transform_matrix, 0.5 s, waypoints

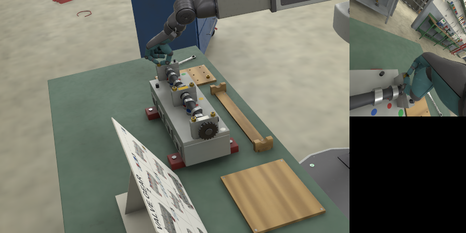R 758 -204 145, 0 0 -100, 78 -63 0, 0, tips 17 35 104, 20 57 102, 7 34 83, -8 30 75, -17 31 67. Base. Camera 1052 1185 850, -19 -81 -55, -95 30 -12
matrix: 0.631 0.775 0.003 0.758 0.775 -0.631 0.002 -0.204 0.004 0.001 -1.000 0.145; gripper: 0.000; thumb: 0.017 0.035 0.104; index: 0.020 0.057 0.102; middle: 0.007 0.034 0.083; ring: -0.008 0.030 0.075; little: -0.017 0.031 0.067
base: 0.000 0.000 0.000

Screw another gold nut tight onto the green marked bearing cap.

matrix: 0.914 0.406 -0.003 0.757 0.406 -0.914 -0.004 -0.200 -0.004 0.003 -1.000 0.139; thumb: 0.022 0.062 0.084; index: 0.025 0.036 0.086; middle: 0.007 0.032 0.076; ring: -0.008 0.028 0.068; little: -0.016 0.030 0.059
